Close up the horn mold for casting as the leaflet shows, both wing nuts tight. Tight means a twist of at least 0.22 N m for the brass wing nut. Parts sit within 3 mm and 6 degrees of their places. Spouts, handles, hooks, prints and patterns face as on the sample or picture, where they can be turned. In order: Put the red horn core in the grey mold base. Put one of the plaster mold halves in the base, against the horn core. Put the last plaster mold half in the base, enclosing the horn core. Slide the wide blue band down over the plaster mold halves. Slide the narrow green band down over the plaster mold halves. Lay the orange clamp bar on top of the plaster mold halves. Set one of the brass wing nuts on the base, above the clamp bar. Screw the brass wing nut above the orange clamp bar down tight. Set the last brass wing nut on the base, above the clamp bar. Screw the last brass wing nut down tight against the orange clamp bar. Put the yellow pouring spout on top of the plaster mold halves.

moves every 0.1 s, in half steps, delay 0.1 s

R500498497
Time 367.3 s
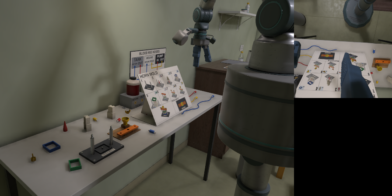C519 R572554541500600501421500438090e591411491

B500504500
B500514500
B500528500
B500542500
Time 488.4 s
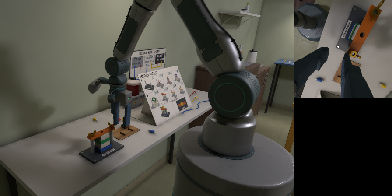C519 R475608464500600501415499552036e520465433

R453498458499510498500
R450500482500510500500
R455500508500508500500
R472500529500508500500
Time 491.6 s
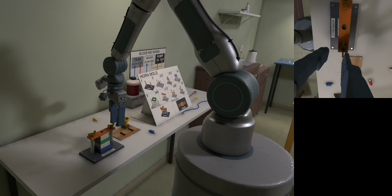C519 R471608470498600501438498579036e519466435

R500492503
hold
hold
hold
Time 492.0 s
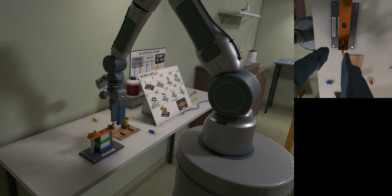C519 R472607470500600500438500579036e519467436

hold
hold
R499492502
R501484508500496503500
R501484524504484511500
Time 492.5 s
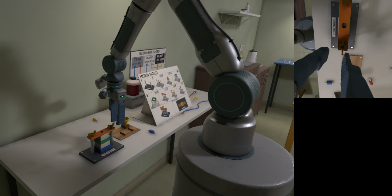C519 R471607471500600500438500579036e519467436

R502490538510470519505
R503498548517458523500
R503504549525452523506
R502506544528454518500
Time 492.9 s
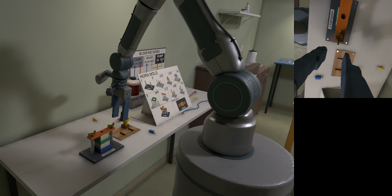C519 R472605477490599504427490567041e524464437

R504504537530460512500
R504504529529466506500
R503504524525470503504
R503504517519478501500
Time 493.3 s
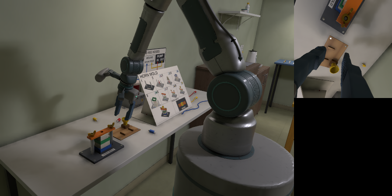C519 R473606487475595519412470537042e526464439

R501502511513484500500
R501502506511488499500
R503502507513488499500
R503502512515484495500
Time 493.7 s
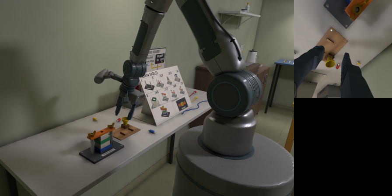C519 R473607491471592527408466518046e526465440

R504504520525478492503
R505508530536468487506
R507514540546460479500
R507518546549456474500
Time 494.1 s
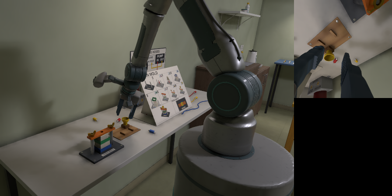C519 R474608495470588536405468499046e524466442

R508522543546460468500
R505522536537472473500
R502520523519486485500
R500514511508496495500
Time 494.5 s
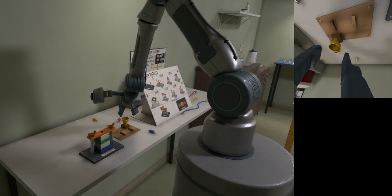C519 R475612505473579556407494463052e517474446

R501504503503500499500
hold
hold
hold
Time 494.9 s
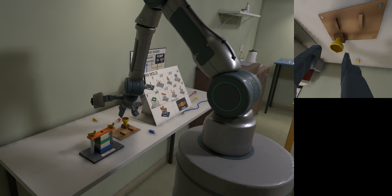C519 R475615507474576559408500460052e515476447

R497504501
R496510505
R494520508
R493528510
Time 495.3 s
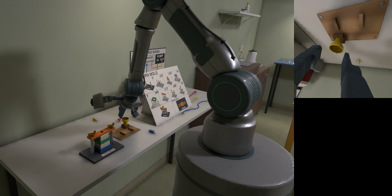C519 R474617508474576559408500460052e514477448

R494536513
R497534512
R501526507
R502514505
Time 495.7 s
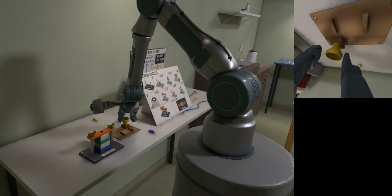C519 R473624511474576559408500460052e511483453

hold
R501500498
hold
R500500496500500500483
hold
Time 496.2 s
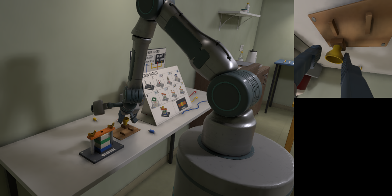C519 R474626512474576559408500460052e510485454

hold
hold
hold
R499498497500500500496
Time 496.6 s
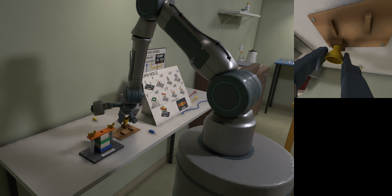C519 R474626512474576559408500460038e510485454

hold
hold
hold
R501486498
R500474496500498500500
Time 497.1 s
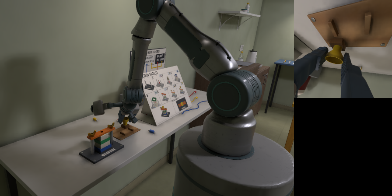C519 R474626512474577559408500460038e510485454

R499454488502494501500
R493440477502486501500
R484432450503472504500
R477432423504456505500
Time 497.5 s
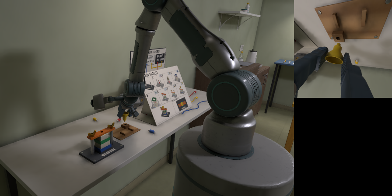C519 R473615509469576558412500453038e515478450

R472442405504446505500
R470452397502440504500
R470458393500436503500
R470462391499436501500
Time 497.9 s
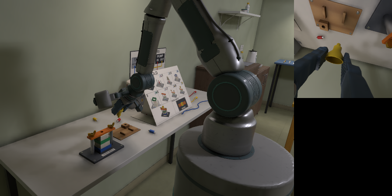C519 R467604489447573543438500422038e522467441

R471464388497436499500
R472466388499434498500
R474474386500434496500
R476486388503438495500
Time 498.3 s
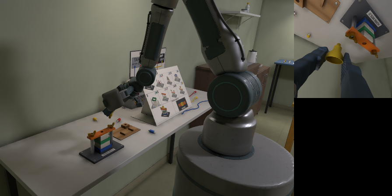C519 R461596466434574514481501402038e529460434

R482512411499454494500
R487534440496470496500
R493538469496484498500
R497530488
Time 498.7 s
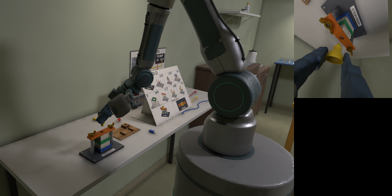C519 R458599450435576495509501400038e527461432

R500514496
hold
hold
hold
R498502498
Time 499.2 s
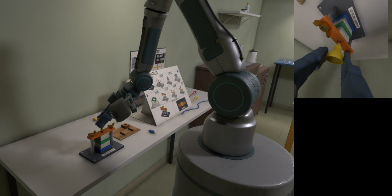C519 R458602449436576493511500401038e523463434

R498506498500500498500
R498510498
R498510498502500498500
R500508498
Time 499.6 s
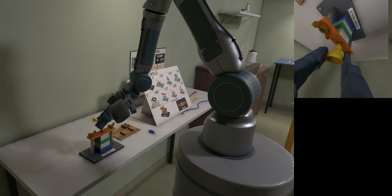C519 R457604449436577493511500401038e522464435

R500508498
R500510498
R500510498
R500508498
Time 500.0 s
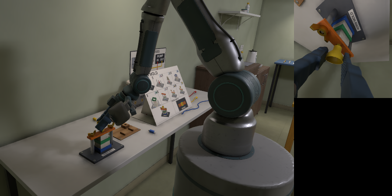C519 R457606449437577493512501401038e521465436

R501508496
R501510496
R499510496
R500500498
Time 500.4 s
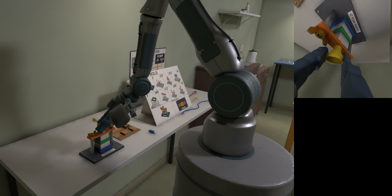C519 R457608449437577493512501401038e519467437

hold
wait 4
R499500496500500500510
hold
R499500494
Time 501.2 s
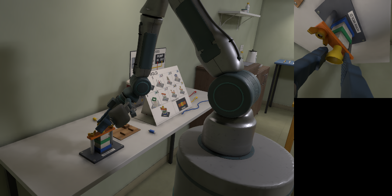C519 R457608450436577493512501401038e519467437

R499498492
hold
hold
R501498496
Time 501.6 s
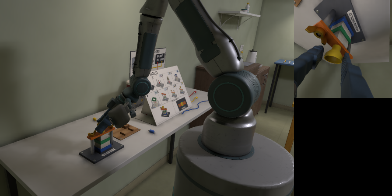C519 R457608449437577493512501401048e519467437

hold
hold
R504490497
R508478497500500498503
R515458496
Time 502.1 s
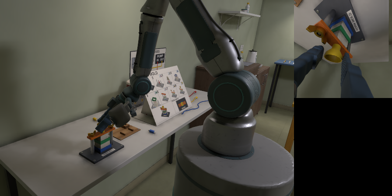C519 R458607449437577493512501401048e520466436

R521444495500500500510
R523436495
R521438497
R517454496
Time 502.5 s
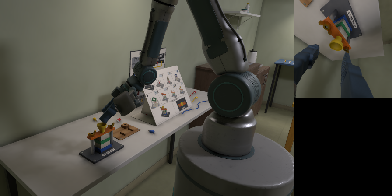C519 R462595448437577493511501401058e530458430

R511472495
R502488496
R499496496500500500503
hold
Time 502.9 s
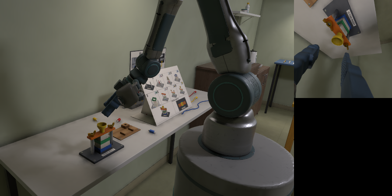C519 R464589448437577493511501401058e537454425

hold
hold
hold
hold
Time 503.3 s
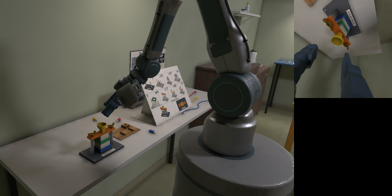C519 R464589448437577493511501401061e537454425

hold
hold
hold
hold
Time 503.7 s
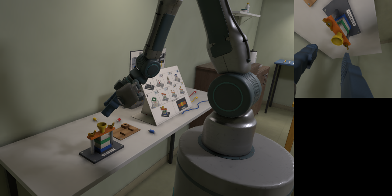C519 R464589448437577493511501401061e537454425

hold
hold
hold
hold
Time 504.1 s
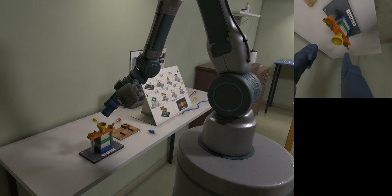C519 R464589448437577493511501401061e537454425

done
